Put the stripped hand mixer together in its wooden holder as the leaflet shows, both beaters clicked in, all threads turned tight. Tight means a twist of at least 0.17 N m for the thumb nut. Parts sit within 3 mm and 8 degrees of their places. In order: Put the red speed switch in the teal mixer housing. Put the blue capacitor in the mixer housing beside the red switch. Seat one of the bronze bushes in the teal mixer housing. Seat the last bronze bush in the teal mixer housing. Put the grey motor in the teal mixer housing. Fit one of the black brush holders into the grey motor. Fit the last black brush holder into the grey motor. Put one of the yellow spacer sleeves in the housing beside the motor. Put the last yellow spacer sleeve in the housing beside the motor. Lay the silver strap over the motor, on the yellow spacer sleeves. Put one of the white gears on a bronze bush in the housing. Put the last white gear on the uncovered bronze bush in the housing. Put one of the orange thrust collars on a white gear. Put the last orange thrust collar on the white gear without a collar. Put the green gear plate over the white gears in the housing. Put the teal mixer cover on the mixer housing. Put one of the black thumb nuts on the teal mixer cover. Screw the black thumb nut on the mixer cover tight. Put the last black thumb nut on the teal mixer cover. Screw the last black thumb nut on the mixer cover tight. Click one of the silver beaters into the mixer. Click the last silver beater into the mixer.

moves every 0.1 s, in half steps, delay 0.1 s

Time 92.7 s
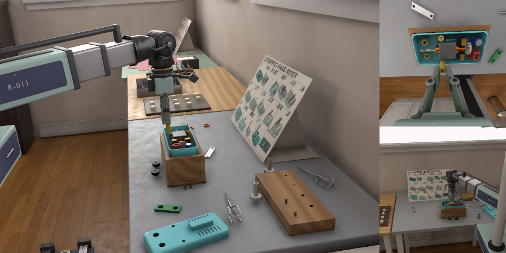C521 R473602528500600500516500401012e454547512

R500516500
R500516500
R500516500
R500516500
R500514500
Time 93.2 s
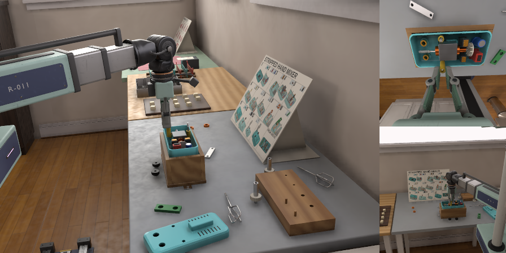C521 R473605528500600500516500401012e454549512

R500514500
R500514500
R500516500
R500516500
R500516498
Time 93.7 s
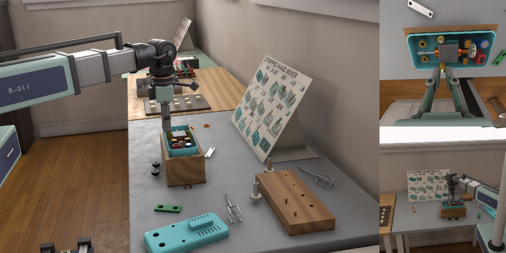C521 R473608528500600500516500401012e454551512

R500516498
R500514500
R500514500
R500512500
hold
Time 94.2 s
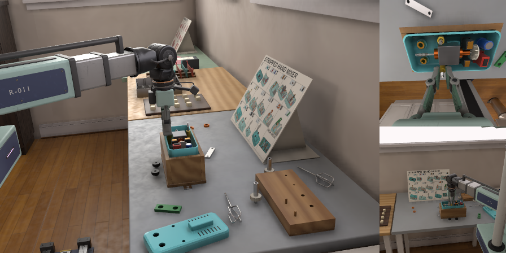C521 R473611528500600500516500401012e454554512

hold
hold
R500500500500500500510
R500500500500500500504
hold
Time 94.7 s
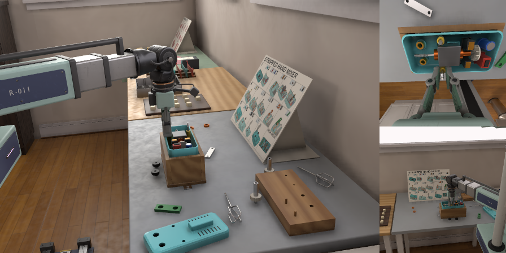C521 R473612528500600500516500401016e454555512

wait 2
R500492500
R500478500
R502444502500502500500
R504406504500506500500
R523402515500522500500
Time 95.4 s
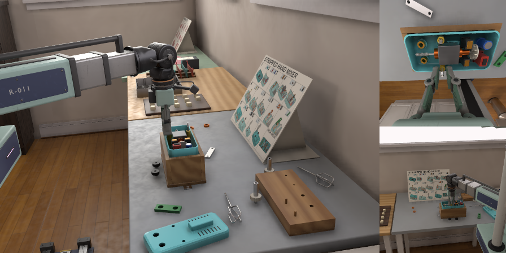C521 R473609528500600500516500401016e454552512

R549430530500546500500
R568472543500568500500
R574500549500580500516
R568516545500584500500
R562522541500584500500
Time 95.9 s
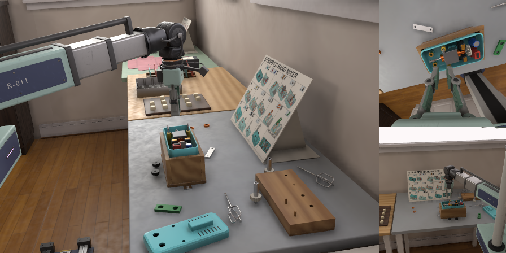C521 R483597535500600500479500402022e465542520

R556528536500584500500
R552530534500584500500
R547534532500584500500
R547538530500584498500
R543544528500584498500
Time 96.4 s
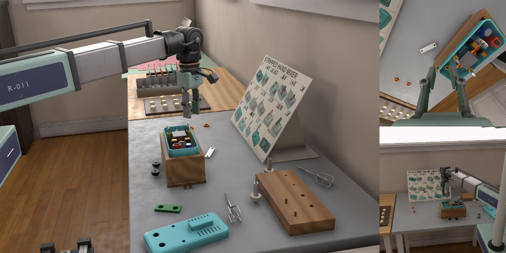C521 R494602542499600500428500430032e476548527

R541546526500584498500
R537552524500584500500
R535558522500584500500
R531566521500584500500
R527576517500582500500
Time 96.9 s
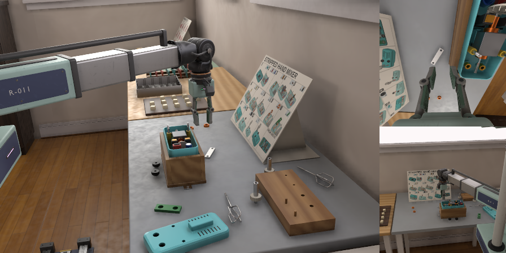C521 R502613547500600500402500482032e484557532

R521582513500576500500
R514588509500564498500
R508582506500544498500
R504570502500524498500
R502548500502510500500
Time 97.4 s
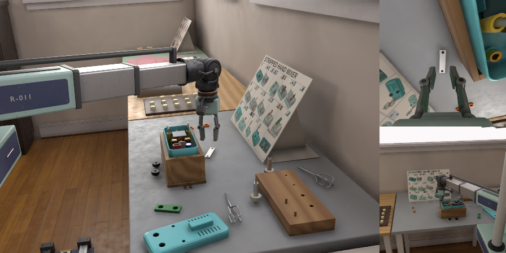C521 R506628549500600499403500526032e486569534

R500530500
R500514500
R500506500500500500500
hold
hold
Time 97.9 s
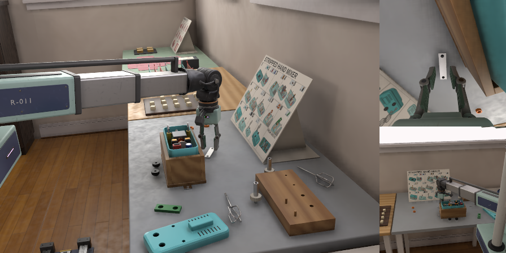C521 R506634549500600500405500530032e487575534

hold
R498506500
R498512500
R498522500
R500526500500502500500
R500524500
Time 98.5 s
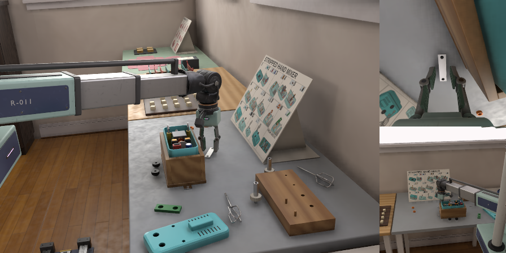C521 R506637549500600500405500530032e487576534

R500518500
hold
hold
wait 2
R500500500500500500478
hold
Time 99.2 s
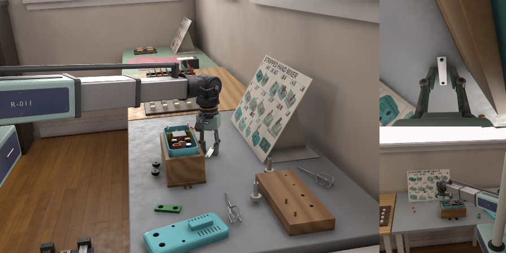C521 R506640549500600500405500531032e487579534

hold
hold
hold
hold
R500492500500498500492
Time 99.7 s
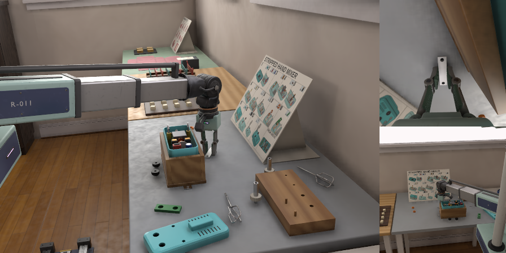C521 R506640549500600500405500531017e487579534

R502478498
R500452498500482500500
R498424496500458500500
R492408494500432500500
R488406491500416500500
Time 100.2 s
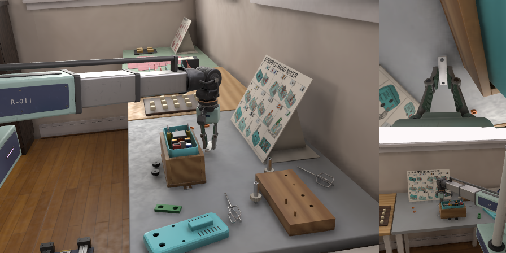C521 R506632549500600500402500518017e486574533

R483414487500410500500
R481424483500408500500
R477432481500408500500
R473436479500408500500
R469442475500408500500
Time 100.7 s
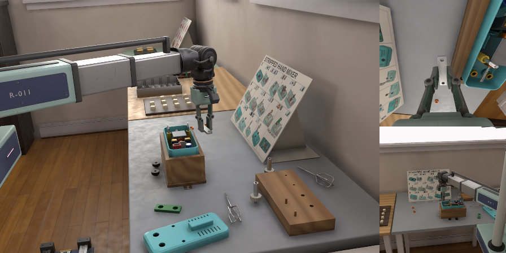C521 R502615546500600500410500457017e483559531

R467444473498408500500
R463448470498408500500
R460452468498408500500
R454456462500408502500
R450460458500410502500
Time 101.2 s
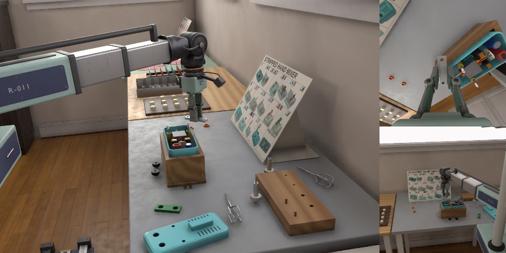C521 R495604540500600500454500411017e476549525

R446468454500414500500
R444478452500424500500
R448494458500436500500
R460510468500454500500
R473518479500470500500
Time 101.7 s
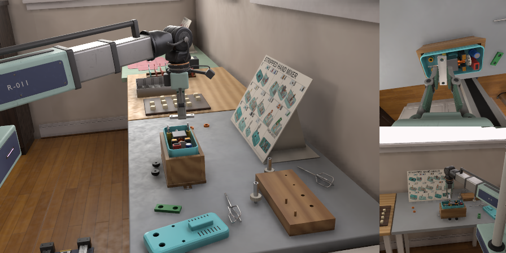C521 R483599531500600500509500400017e464544515

R488518491
R496512496
hold
hold
hold
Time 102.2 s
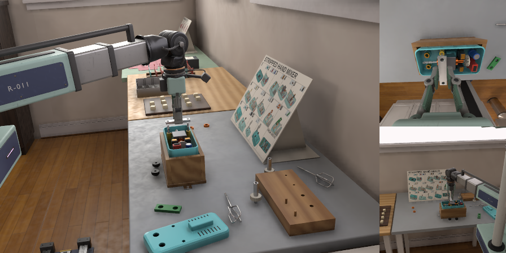C521 R482602529500600500516500401017e462546514

hold
R500502500
R498504500
R498506500500498500500
R498510500
R500512500
R500514500
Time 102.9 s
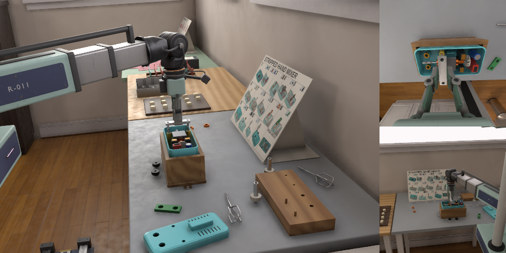C521 R482603529500600500517500401017e462548514

R500514500
R500514500
R500516500
R500516500
R500516500
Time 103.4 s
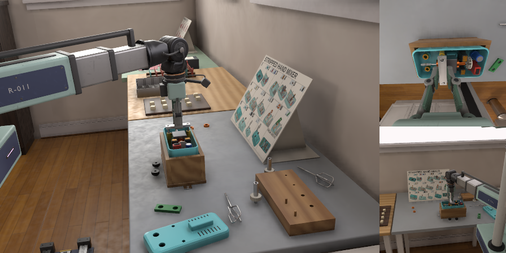C521 R482606529500600500517500401017e462550514

R500516500
R500516500
R500514500
R500512500
hold
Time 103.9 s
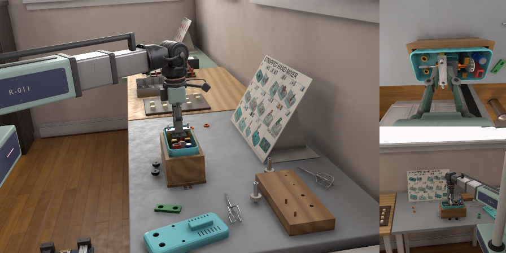C521 R482609529500600500517500401017e462553514

hold
R500502500500500500510
R500502500498500500505
hold
hold
hold
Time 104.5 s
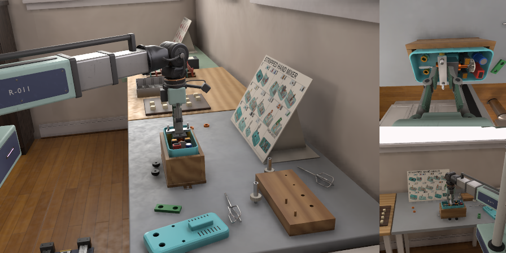C521 R482610530500600500517500401022e462553514

R500492500
R500476500
R514446495
R534414488
R569408477
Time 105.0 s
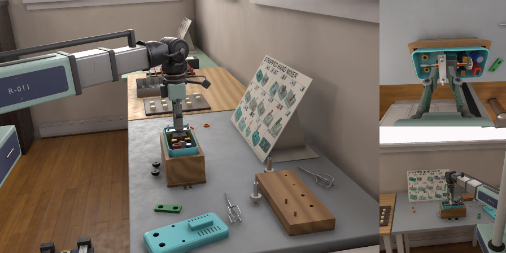C521 R482605529500600499517499401022e462550514

R605422465500500500505
R632452454
R650478449
R654498445
R654512447500502500500
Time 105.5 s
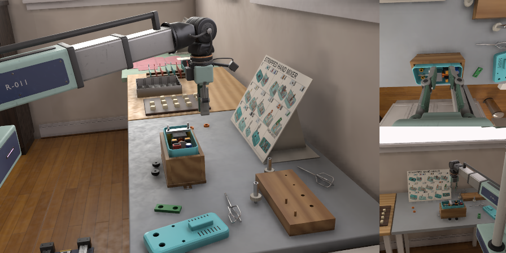C521 R508593520500600500517500401027e487538508

R652530447
R650544447
R640564450
R628580454
R604592463
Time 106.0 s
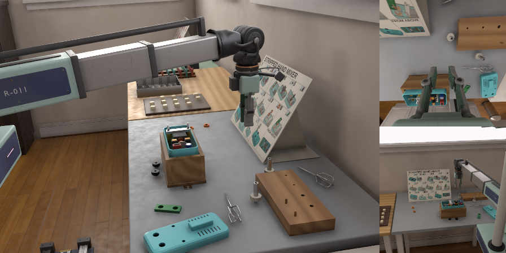C521 R537602510499600500516500401027e515546500

R579598472
R549592484
R526576491
R510554496
R504532498
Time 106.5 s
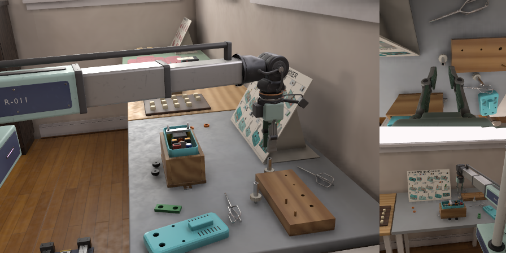C521 R548618506500600500516500401027e525560497

R500516500
R500506500
hold
hold
R500508500
R500518500
